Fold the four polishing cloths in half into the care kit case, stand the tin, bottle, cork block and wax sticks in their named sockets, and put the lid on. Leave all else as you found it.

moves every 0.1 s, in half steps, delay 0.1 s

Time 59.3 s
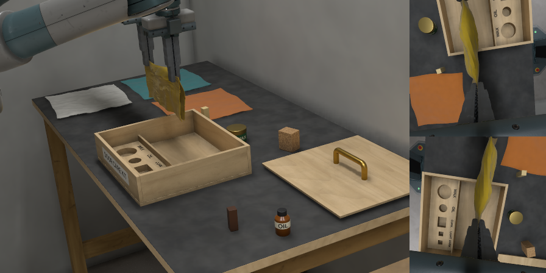C522 R467636669499600501590500543002e460560584 L447636711499600500410499457002e392554775

R565502424 L565502424e554522413
R562502427 L562504427e550524414
R558502432 L558504432e543522415
R553502436 L554504437e538522418
R547502440 L548502443e535522421
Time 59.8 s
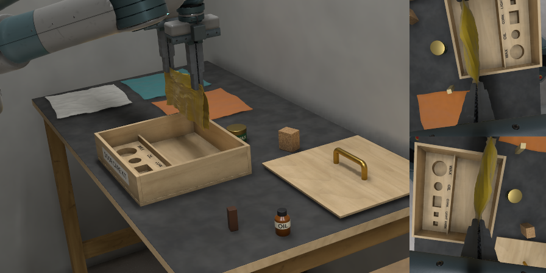C522 R482637653499600501590500543002e457563571 L462637695499600500410499457002e403558756

R542502447 L542502447e527520429
R534502457 L534502457
R528500468 L527502467
R516498480 L515500482
L505498491
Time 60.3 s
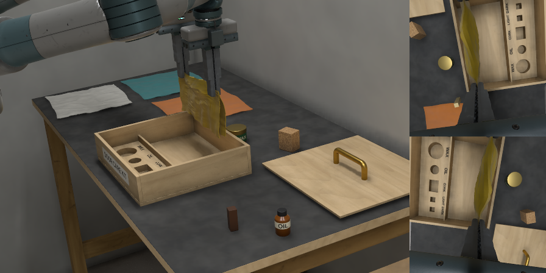C522 R491638641500600501590500543002e455566564 L471638684500600500410500457002e409561742

hold
hold
R497498501
hold
hold
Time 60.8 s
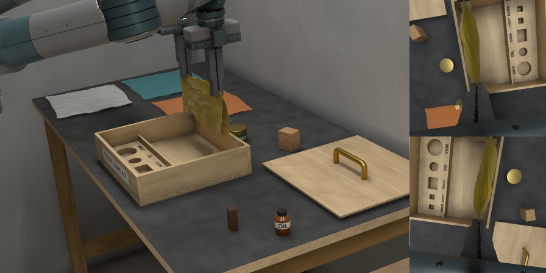C522 R492638640500600500590500543002e455566564 L473638682500600500410500457002e410561740

R497498503 L497498503
R496498505 L494498504
hold
hold
hold
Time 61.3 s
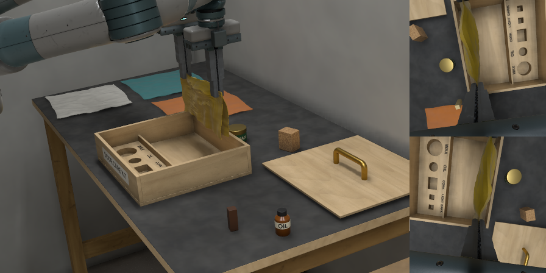C522 R493638641500600500590500543002e455566564 L472638683500600500410500457002e409561740

hold
hold
hold
hold
hold
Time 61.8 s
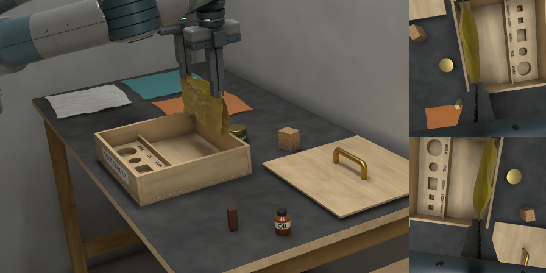C522 R493638641500600500590500543002e455566564 L472638683500600500410500457002e409561740

hold
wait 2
R499510502 L499512504
R502526505 L502526505
R506544506 L508544507
R510552508 L510554508
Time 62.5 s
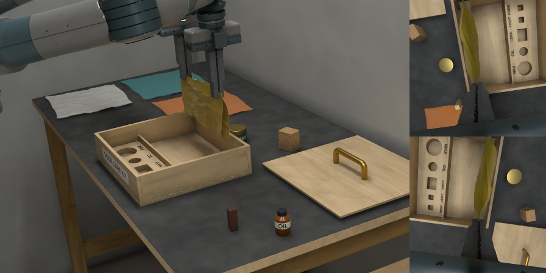C522 R493640641500600500590500543002e455567564 L472640683500600500410500457002e410563741

R513560507 L510560508
R511560506 L509562505e512542491
R507558505 L507558505e510538489
R503550503 L505552504e508534490
R499542502501500498500 L499544502501500498500
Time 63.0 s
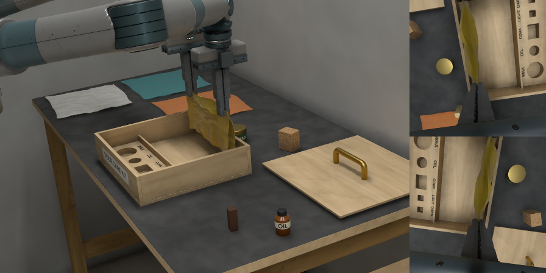C522 R496653642500600500590500543002e457573567 L475652684500600500410500457002e412571740

R494536500501500496500 L494536500501500496500
R486532497503500492500 L486532497502500494500
R481528493503500491500e493508483 L480528495503498491500
R477524492506500489500 L476524491504500489500
R476522491506500489500 L474522491506500489500
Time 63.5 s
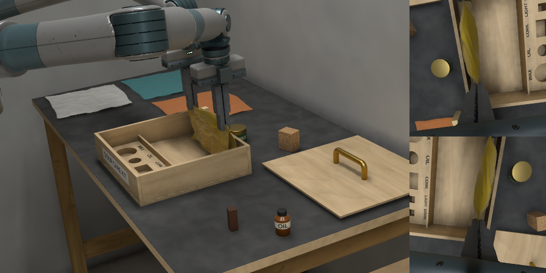C522 R495661642503600501590497543002e457577565 L474661684503600501410503457002e412574741

R474524489506500489500 L474524491506500489500
R474526489504500489500 L474524489506500489500
R474526489504500489500 L474526489504500489500
R474526491506500489500 L474526491504500489500
R474526491506500489500 L474526491504500489500e501494490
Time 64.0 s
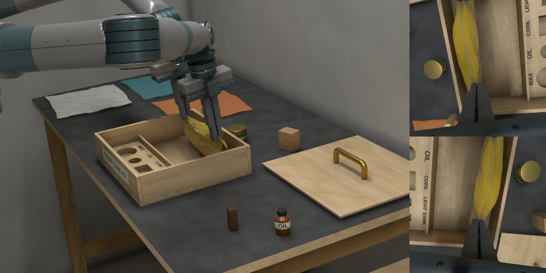C522 R490667639511599505590488543002e454579558 L470667681511599506410512457002e412573742

R474526491506500489500 L474526491506500489500e503498486
R472526490504500489500 L472526488506500489500e503500484
R472526488504500489500 L472526490506500489500e503502486
R472524490504500489500 L472526490504500489500e503500484
R474522491506500489500 L474524491503500491500
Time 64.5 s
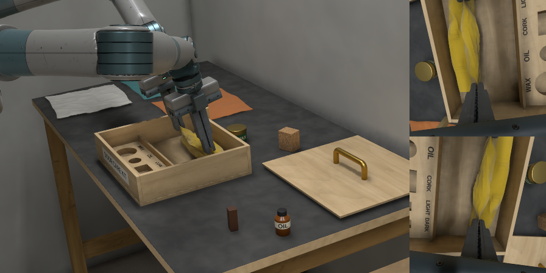C522 R484674637519598509588479542002e451583552 L464673679519598509412521458002e412572740

R472522490506500489500 L472524490503500491500
R471522487505500491500 L472522488506500489500
R471522487506500489500 L471522487506500489500
R471522487504500489500 L471520487506500489500e506520483
R471522487504500489500 L470520489504500489500e505526491
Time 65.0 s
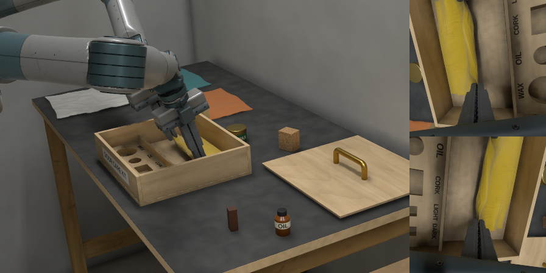C522 R479679635526596513586471541002e447587547 L459679676527596513414530459002e413571736

R474518491503500491500 L472518490503500491500e506534496
R477514492503500492500 L477514492503500491500
R481510493503500492500 L481510493505500493500
L487508495
hold
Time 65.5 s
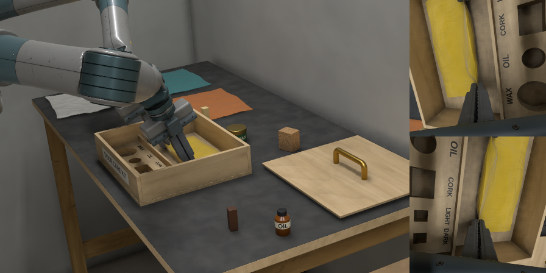C522 R474683632533593516584464540002e444591542 L454683674533593516416537460002e414576734

hold
hold
hold
hold
R497498501500500500510 L497496501498500499510
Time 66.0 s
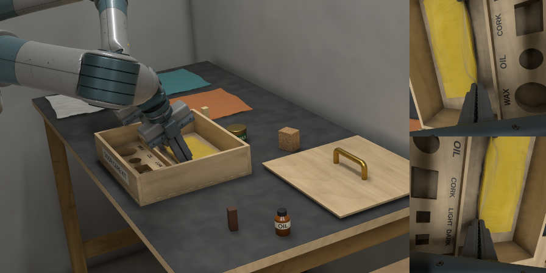C522 R473684632534593516584463540002e444591542 L453683674534593516416537460002e414576733

R497498501500500500506 L497498501498500499506
hold
L497498501
R497496501500500500509 L497498501500500500509
hold
